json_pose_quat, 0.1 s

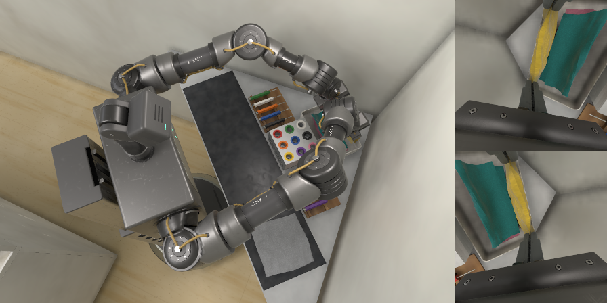R 732 -79 927, 43 -1 -90, 90 -1 43, 2. L 733 53 926, 43 0 -90, -90 1 -43, 2. Base. Camera 186 -352 1969, 8 35 -93, 93 -38 -6
{"right": {"position": [0.732, -0.079, 0.927], "rotation": [0.159, 0.692, 0.686, 0.156], "gripper": 0.002}, "left": {"position": [0.733, 0.053, 0.926], "rotation": [0.156, -0.686, 0.693, -0.158], "gripper": 0.002}, "base": [0.000, 0.000, 0.000]}

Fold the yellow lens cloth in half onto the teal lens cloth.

{"right": {"position": [0.723, -0.080, 0.915], "rotation": [0.149, 0.694, 0.689, 0.144], "gripper": 0.005}, "left": {"position": [0.723, 0.053, 0.914], "rotation": [0.144, -0.689, 0.695, -0.148], "gripper": 0.005}}
